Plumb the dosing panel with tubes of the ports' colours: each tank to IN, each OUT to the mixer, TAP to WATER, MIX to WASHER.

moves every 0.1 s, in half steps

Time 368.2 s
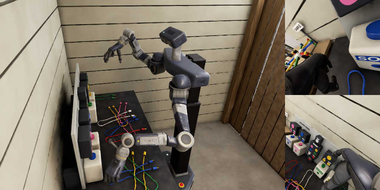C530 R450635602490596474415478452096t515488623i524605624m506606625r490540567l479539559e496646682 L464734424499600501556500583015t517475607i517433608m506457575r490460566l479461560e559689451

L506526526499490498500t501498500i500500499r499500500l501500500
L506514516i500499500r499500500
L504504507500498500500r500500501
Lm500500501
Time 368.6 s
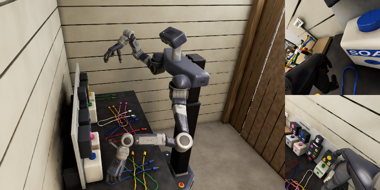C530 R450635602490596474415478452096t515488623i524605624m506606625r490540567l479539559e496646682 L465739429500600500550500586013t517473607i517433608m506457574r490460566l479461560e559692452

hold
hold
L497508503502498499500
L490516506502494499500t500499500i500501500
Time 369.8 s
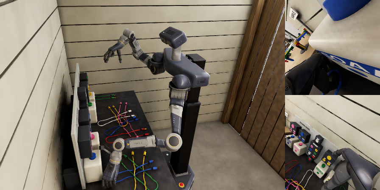C530 R450635602490596474415478452096t515488623i524605624m506606625r490540567l479539559e496646682 L457754432500600500539500592011t518472607i517434608m506457575r490460566l479461560e547696457

L500514500
L501510502
hold
Lt500496500i500504501
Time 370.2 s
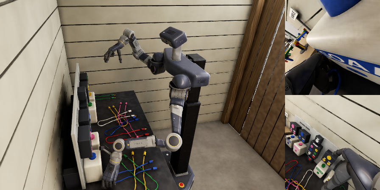C530 R450635603490596474415478452096t515488623i524605624m506606625r490540567l479539559e496646682 L457755432500600500539500592011t517472606i518434607m506457575r490460566l479461560e547697457

L503510500
hold
Lt500497501i500504501
Li500504501
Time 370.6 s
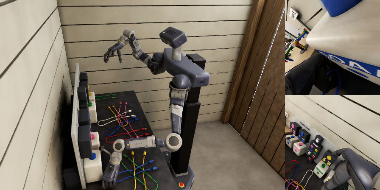C530 R450635603490596474415478452096t515488623i524605624m506606625r490540567l479539559e496646682 L457755432500600499539501592006t517468606i518437607m506457575r490460566l479461560e547697457

Li500504501
Lt500498500i500504501
Lt500497500i500504501
Li500504501
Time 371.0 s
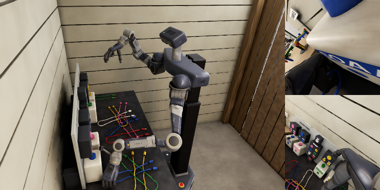C530 R450635603490596474415478452096t515488623i524605624m506606625r490540567l479539559e496646682 L457755432500600499539501592001t517466606i518441607m506457575r490460566l479461560e547697457

Lt500497500i500504500
Li500504500
Lt500498500i500504501
Lt500497500
Li500504500
Lt500496500i500505500
Lt500496500
Lt500500499i500501500
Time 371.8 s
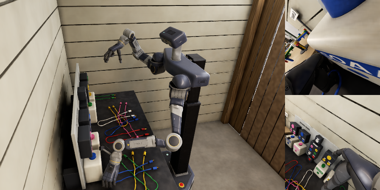C530 R450635603490596474415478452096t515488623i524605624m506606625r490540567l479539559e496646682 L457754432499600499539501592000t517462607i519444608m506457575r490460566l479461560e547697457

Lt501497498i501503498m500500499r500500499l500500499
Lt501496497i501505497m500500497r500500497l500500497
hold
Lm500500497r500500497
Lm500500497r500500497l501500497
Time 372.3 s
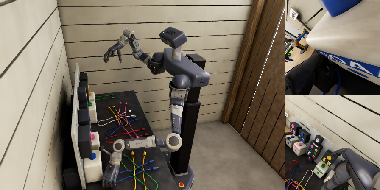C530 R450635603490596474415478452096t515488623i524605624m506606625r490540567l479539559e496646682 L457755432500600499539501592000t518462606i519444607m506457572r490460564l479461557e547697457

Li501505499m500500497r500500497
Lm500500497r500500497
Lm500500497r500499497l500499498
Lm500500497
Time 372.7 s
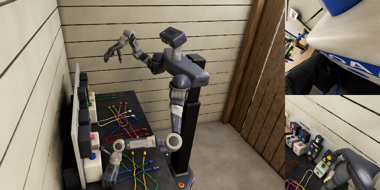C530 R450635603490596474415478452096t515488623i524605624m506606625r490540567l479539559e496646682 L457755432500600499539501592000t518462606i519444607m506457568r490460560l479460554e547697457

Lm500500497
L502508506m500499498r499499499l500499499
L502506506
L502500506
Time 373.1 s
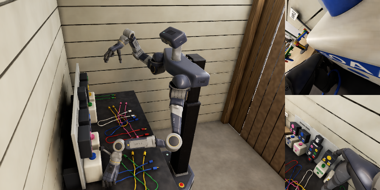C530 R450635603490596474415478452096t515488623i524605624m506606625r490540567l479539559e496646682 L457755432500600499539501592000t518462606i519444607m506456565r490459558l478459553e547697457

L502492506r500499499
L503484503
L503478500r500499499
L502474499500504500500
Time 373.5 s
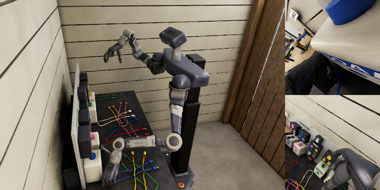C530 R450635602490596474415478452096t515488623i524605624m506606625r490540567l479539559e496646682 L457752432500600500539500592000t518463606i519445608m506456565r490458558l478459552e547696456

L500472494500508500500
L498468491500512500500
L495460488500516500500e507476484
L495452485501520502500e509470479
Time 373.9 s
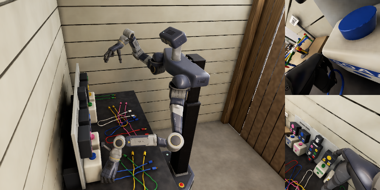C530 R450635602490596474415478452096t515488623i524605624m506606625r490540567l479539559e496646682 L456745431501600500547500588000t518463606i519445608m506456565r490458557l478459552e548693454

L497446484501522502500
L498442483500524500500
L497438484500526500500
L498434486500526500500
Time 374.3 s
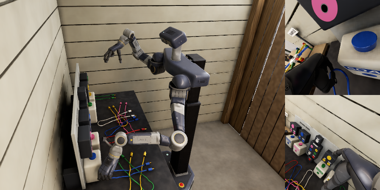C530 R450635602490596474415478452096t515488623i524605624m506606625r490540567l479539559e496646682 L455734427500600500560499580000t518463606i519445608m506456565r490458557l478459552e551687450

L500430484500528500500e507460481
L498430483500528500500e507458481
L498430483501526502500e504462483
L501428489501526502500
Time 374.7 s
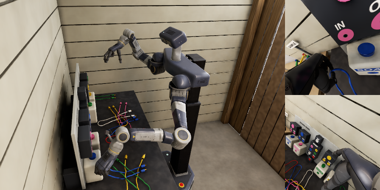C530 R450635602490596474415478452096t515488623i524605624m506606625r490540567l479539559e496646682 L455718423500600501577499564000t518463606i519445608m506456565r490458557l478459552e553678446

L505426493500526500500
L509428498500524500500
L510428502500522500500
L511428504500520500500e502462490
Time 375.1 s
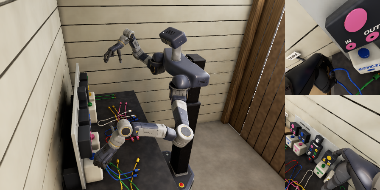C530 R450635602490596474415478452096t515488623i524605624m506606625r490540567l479539559e496646682 L456702422500600500587500548000t518463606i519445608m506456565r490458557l478459552e554671444

L512428505500520500500e501462492
L512428505500522500500e499464493
L511428507501522502500
L511430507500520500500
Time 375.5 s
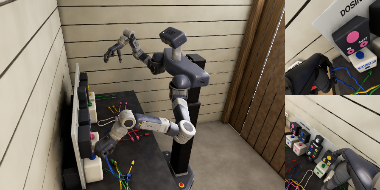C530 R450635602490596474415478452096t515488623i524605624m506606625r490540567l479539559e496646682 L458688423500600500593500536000t518463606i519445608m506456565r490458557l478459552e554664442

L511432507500520500500
L510442505500516500500
L508460503500510500500
L505476503500506500500
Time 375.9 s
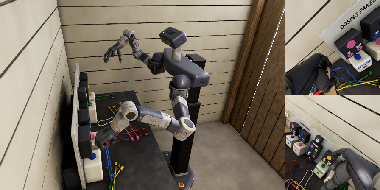C530 R450635602490596474415478452096t515488623i524605624m506606625r490540567l479539559e496646682 L459674424500600500597500522000t518463606i519445608m506456565r490458557l478459552e553658441

hold
hold
hold
hold
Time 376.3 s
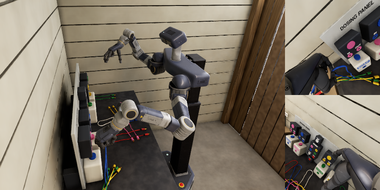C530 R450635602490596474415478452096t515488623i524605624m506606625r490540567l479539559e496646682 L460673424500600500598500521000t518463606i519445608m506456565r490458557l478459552e553658441

hold
hold
hold
hold
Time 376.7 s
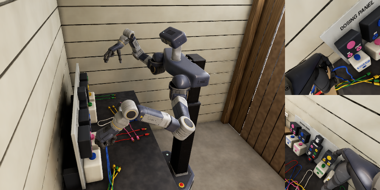C530 R450635602490596474415478452096t515488623i524605624m506606625r490540567l479539559e496646682 L460673424500600500598500521000t518463606i519445608m506456565r490458557l478459552e553658441

hold
hold
hold
hold
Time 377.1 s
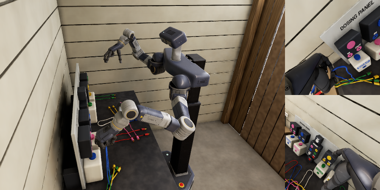C530 R450635602490596474415478452096t515488623i524605624m506606625r490540567l479539559e496646682 L460673424500600500598500521000t518463606i519445608m506456565r490458557l478459552e553658441

hold
hold
hold
L511498507502498499500e507494499
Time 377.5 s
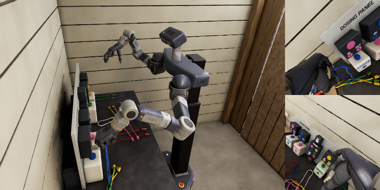C530 R450635602490596474415478452096t515488623i524605624m506606625r490540567l479539559e496646682 L460673424500600500598500521000t518463606i519445608m506456565r490458557l478459552e553658441

L520498512502494499500
L534498518500486497500
L548500525502480496500
L557500530503478495500
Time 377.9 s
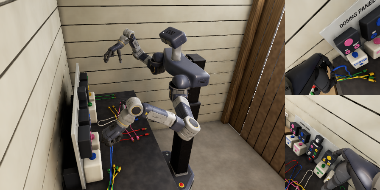C530 R450635602490596474415478452096t515488623i524605624m506606625r490540567l479539559e496646682 L466674428502600501595497530000t518463606i519445608m506456565r490458557l478459552e559658441

L559498531505478493500e543494500
L559498531505478493500
L559500531503478495500
L559500531503478495500
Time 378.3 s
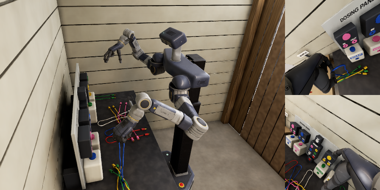C530 R450635602490596474415478452096t515488623i524605624m506606625r490540567l479539559e495646682 L479674434506600505588493546000t518463606i519445608m506456565r490458557l478459552e569658442

L559500531503478495500
L559498531503478495500e532492507
L559500531505478493500e538490507
L559500531505478493500
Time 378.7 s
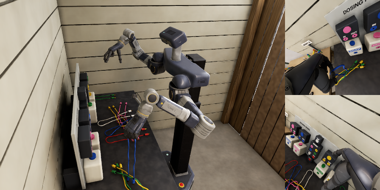C530 R450635602490596474415478452096t515488623i524605624m506606625r490540567l479539559e496646682 L492674441508599508579488560000t518463606i519445608m506456565r490458557l478459552e577657443

L559500529503478495500
L556498528503478495500
L552500527503480495500
L538500520502486496500
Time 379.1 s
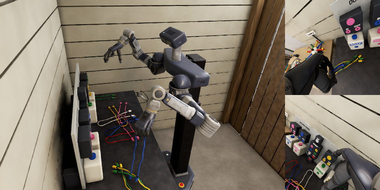C530 R450635602490596474415478452096t515488623i524605624m506606625r490540567l479539559e496646682 L505674448511599512566484573000t518463606i519445608m506456565r490458557l478459552e584657445

L525498513502490496500
L514498507e507488502
hold
hold
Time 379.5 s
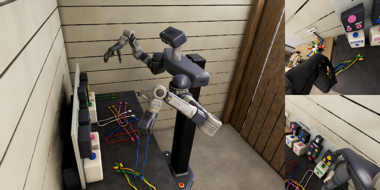C530 R450635602490596474415478452096t515488623i524605624m506606625r490540567l479539559e496646682 L507674449512598513563482575000t518463606i519445608m506456565r490458557l478459552e586655446

hold
Ri500501500
Rt517509502i500507497m500503500r500500501
Rt548539497i501517492m500516497r499500516l500499506
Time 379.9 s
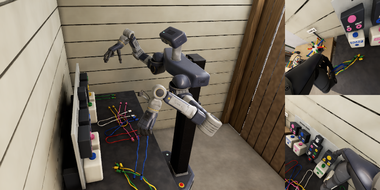C530 R450635602490596474415478452096t524492624i524608623m506608625r490540567l479539559e496646682 L507674449512598513564482575000t518463606i519445608m506456565r490458557l478459552e586655446

Rt559569480i502531479m499529491r496527548l496507529
Rt538589460i503531477m499538481r492578546l487539544
Rt497582454i502522480m499530481r493598516l479575524
Rt478553469i501511489m499515488r496575487l483575498
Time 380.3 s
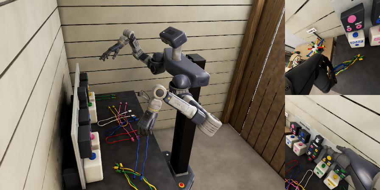C530 R450635602490596474415478452040t572589583i526639602m505649606r482623614l461592604e496646682 L507674449512598513564482575000t518463606i519445608m506456565r490458557l478459552e586655446

Rt484520488i500503496m499505495l494538490
Rt494503500i501500500m499494505l500510492
Rt495493510i502491509m500452522r501478514l501493504
Rt488487515i502476518m501403503r505424512l508458511
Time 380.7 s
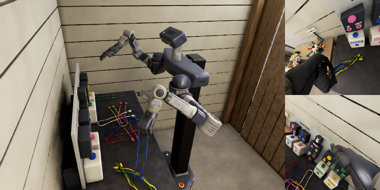C530 R450635602490596474415478452018t557597582i528637605m504623622r483627612l460611595e496646682 L507674449512598513564482575000t518463606i519445608m506456565r490458557l478459552e586655446

Rt479482515i502476517m501400456r507400474l517426489
Rt479485509i501480511m501439442r506426441l517433461
Ri500489505l515467452
Rt493495501l506495472
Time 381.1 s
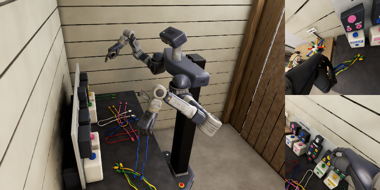C530 R450635602490596474415478452000t534581594i529612620m506540569r490537562l478537560e496646682 L507674449512598513564482575000t518463606i519445608m506456565r490458557l478459552e586655446

Rm500500494r500501494l500500493
R502500499t499498500m500501495l500500498
R501506489501498502500r500501499l500500498
R499516472501496504500
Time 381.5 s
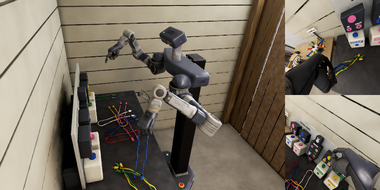C530 R450636600489596475416478451000t533578594i529610621m506541564r490538559l478537556e495646682 L507674449512598513564482575000t518463606i519445608m506456565r490458557l478459552e586655446

R497530447500494506500l500500498
R499540428500492506500
R502548414502492506500e461502473
R507552410502492506500e460492466
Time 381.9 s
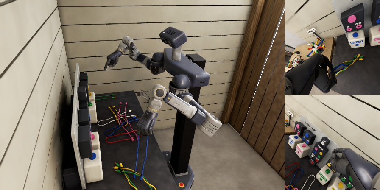C530 R449646584487596475420475446000t533578595i529610621m506541564r490538559l478537554e488647677 L507674449512598513564482575000t518463606i519445608m506456565r490458557l478459552e586655446

R511552409500494506500e460494466
R514552412500496506500
R517554412500496506500
R520554412498496504500
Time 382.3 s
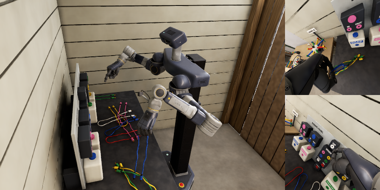C530 R451658564485596475423472443000t533578595i529610621m506541564r490538559l478537554e478645667 L507674449512598513564482575000t518463606i519445608m506456565r490458557l478459552e586655446

R521554414500496503500
R522554415500496503500e454494431
R525556415500496503500e456500424
R529556417498496504500e461504418
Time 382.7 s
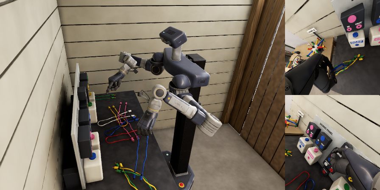C530 R456670544484595475425471440000t533578595i529610621m506541564r490538559l478537554e468645651 L507674449512598513564482575000t518463606i519445608m506456565r490458557l478459552e586655446

R529556417498496504500
R530554419501496504500
R533556419501496504500
R535556420498496504500e483522409
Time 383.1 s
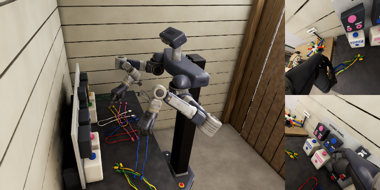C530 R463683525482595474428469438000t533578595i529610621m506541564r490538559l478537554e461648630 L507674449512598513564482575000t518463606i519445608m506456565r490458557l478459552e586655446

R536556422500496503500e490522408
R537556423500496503500e496526406
R539558422498496504500e506534408
R540558424e513534407
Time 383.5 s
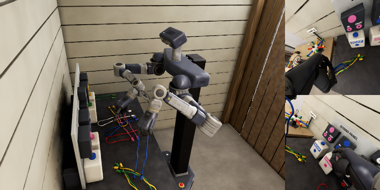C530 R471696507481594474431468436000t533578595i529610621m506541564r490538559l478537554e460654610 L507674449512598513564482575000t518463606i519445608m506456565r490458557l478459552e586655446

R541558425500496503500e518532413
R541558425500496503500e525534415
R543558427498496504500e530532419
R545558427498496504500e536534422
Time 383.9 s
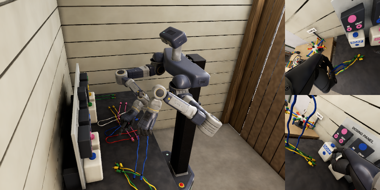C530 R478708492479594474433467434000t533578595i529610621m506541564r490538559l478537554e465661591 L507675449512598513564482575000t518463606i519445608m506456565r490458557l478459552e586655446

R547558428498496504500e543534424
R545560430498496504500e548534427
R545560433500494503500e552532432
R545558435500494503500e556532436
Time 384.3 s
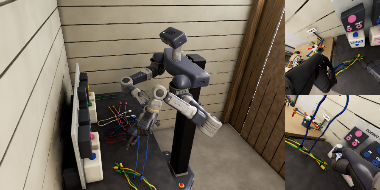C530 R489723474478594473437465431000t533578595i529610621m506541564r490538559l478537554e476668575 L507674449512598513564482575000t518463606i519445608m506456565r490458557l478459552e586655446

R540554442498496504500e555528445
R534550450498496504500e553526454
R527544461498496504500e547522465
R522538471e540518473
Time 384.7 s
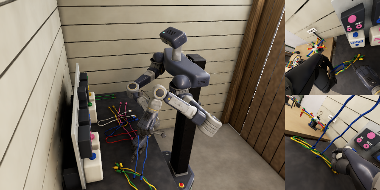C530 R496734463475593472440463429000t533578595i529610621m506541564r490538559l478537554e487674564 L507674449512598513564482575000t518463606i519445608m506456565r490458557l478459552e586655446

R513526481
R507514489
R503504497
hold
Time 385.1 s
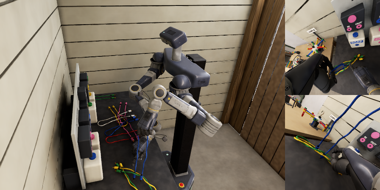C530 R498737461475593472440463429000t533578595i529610621m506541564r490538559l478537554e492676562 L507674449512598513564482575000t518463606i519445608m506456565r490458557l478459552e586655446

R500498503500498500500
hold
hold
R499504498 Lt500494497
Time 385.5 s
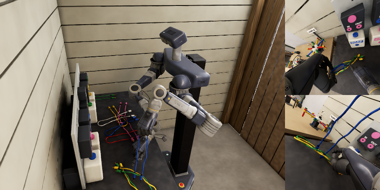C530 R497737461476593472440463429000t533578595i529610621m506541564r490538559l478537554e491676562 L507674449512598513564482575000t518463606i519445608m506456565r490458557l478459552e586655446

R493512492 Lt501491496i501508496
R488524486 Lt501490495i502509495m500500499r500499499l500500499
R483532483 Li502509495
R485532486497500500500 Lm500499498
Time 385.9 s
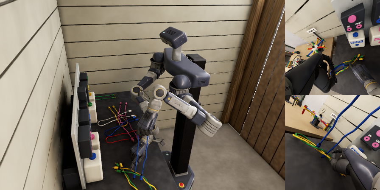C530 R495743457476593472440463429000t533578595i529610621m506541564r490538559l478537554e495678560 L507674449512598513564482575000t519462606i522445608m506456564r490457557l478459552e586655446

R491528489 Ll500499499
R496528495 Lr500500499
R497526500
R498526501
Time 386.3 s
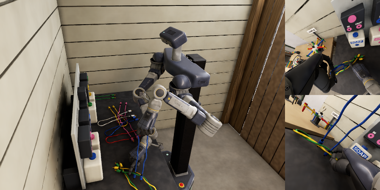C530 R493750456476593471440462429000t533578595i529610621m506541564r490538559l478537554e499682559 L507674449512598513564482575000t519462606i522445608m506455563r490457556l478458551e586655446

R500524500
R500518500 L500494503
R501514502i500499501 L501486502500500503500
R500510503i500498501 L501478502498500504500
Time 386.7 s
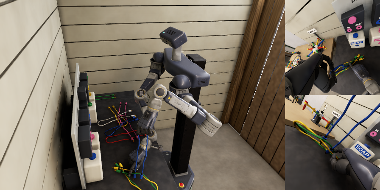C530 R493754455476592470440462429000t533578594i529612620m506541564r490538559l478537554e502684559 L507673449511599513564483575000t519462606i522445608m506455563r490457556l478458551e586655446

L501472502497500503500
Ri500496502 L500466500497500503500
L500464500497500503500
Ri500497501 L501466502497500503500
